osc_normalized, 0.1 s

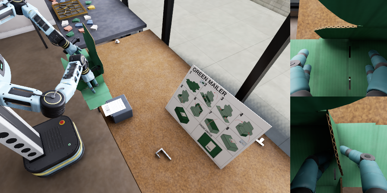R 488 -130 801, 17 1 -99, -3 -100 -2, 0, tips 17 -4 129, 19 8 130, -19 49 131, -19 -28 132. L 504 150 825, 46 0 -89, -1 -100 0, 112, tips 18 68 130, 19 -68 130, -19 -69 130, -19 68 130. Base. Camera 398 -933 1629, 31 53 -79, 86 -51 -1

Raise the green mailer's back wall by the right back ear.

[0.000, 0.000, 0.000, 0.000, 0.000, 0.000, 1.00, 0.000, 0.000, 0.000, 0.000, 0.000, 0.000, 0.000, 0.000, 0.000, 0.000, 0.000, 0.000, 0.029, 0.150, 0.008, 0.013, 0.049, 0.003, -0.99, 0.000, -0.031, 0.013, 0.000, 0.049, 0.024, 0.000, 0.049, 0.020, 0.000, -0.049, 0.020, 0.000, 0.000, 0.000]
